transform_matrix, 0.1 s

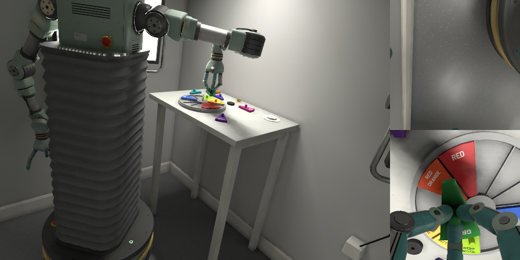R 320 -435 962, 0 0 -100, 54 84 0, 7, tips 0 -11 145, 10 5 145, -11 6 145. L 106 387 456, 0 0 -100, 0 -100 0, 142, tips 0 82 147, 71 -41 147, -71 -41 147. Base. Camera -1027 -555 1288, 92 12 -38, 18 -97 13
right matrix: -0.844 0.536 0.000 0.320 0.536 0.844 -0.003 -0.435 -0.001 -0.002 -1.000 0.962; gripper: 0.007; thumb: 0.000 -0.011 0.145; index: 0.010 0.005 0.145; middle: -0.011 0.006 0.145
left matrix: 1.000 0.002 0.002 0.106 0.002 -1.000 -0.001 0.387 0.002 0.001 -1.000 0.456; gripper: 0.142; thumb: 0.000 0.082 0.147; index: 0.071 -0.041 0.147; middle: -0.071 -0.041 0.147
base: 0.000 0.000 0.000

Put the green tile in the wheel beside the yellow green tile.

right matrix: -0.884 0.467 0.004 0.370 0.467 0.884 -0.001 -0.403 -0.004 0.001 -1.000 0.962; gripper: 0.000; thumb: 0.000 0.001 0.138; index: -0.008 -0.005 0.134; middle: 0.007 -0.004 0.134
left matrix: 1.000 0.002 0.002 0.106 0.002 -1.000 -0.002 0.387 0.002 0.002 -1.000 0.456
